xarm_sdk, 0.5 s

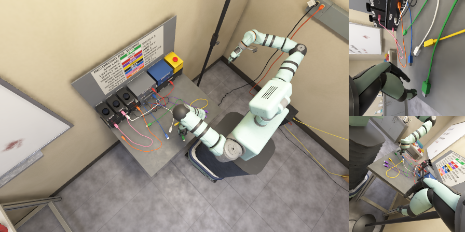R 399 -369 236, 0 0 -100, 27 96 0, 13, tips 12 21 105, 13 57 105, 5 36 62. L 314 233 56, -42 39 -82, -67 -74 -1, 13, tips 13 -22 104, 13 -57 106, 6 -37 62. Base. Camera 198 557 1304, 19 -29 -94, -74 -67 6
right.set_servo_cartesian([398.5, -369.2, 235.5, 179.8, -0.2, 164.6])
right.set_gripper_position(135)
right.move_thumb(12.1, 21.4, 104.6)
right.move_index(12.8, 57.2, 105.4)
right.move_middle(5.4, 36.3, 62.4)
left.set_servo_cartesian([314.0, 232.7, 56.0, -179.6, 34.8, -41.9])
left.set_gripper_position(133)
left.move_thumb(13.2, -21.8, 104.3)
left.move_index(12.7, -57.4, 105.7)
left.move_middle(5.5, -36.6, 62.0)
base.move(0.0, 0.0, 0.0)

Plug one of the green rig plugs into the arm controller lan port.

right.set_servo_cartesian([399.3, -368.2, 236.3, 179.8, -0.1, 164.6])
right.set_gripper_position(137)
right.move_thumb(12.2, 21.1, 104.7)
right.move_index(12.7, 57.7, 105.4)
right.move_middle(5.4, 36.6, 62.2)
left.set_servo_cartesian([309.3, 230.6, 51.9, -179.9, 35.0, -30.4])
left.move_thumb(13.2, -21.2, 103.8)
left.move_index(13.2, -57.1, 105.6)
left.move_middle(5.5, -36.7, 62.0)
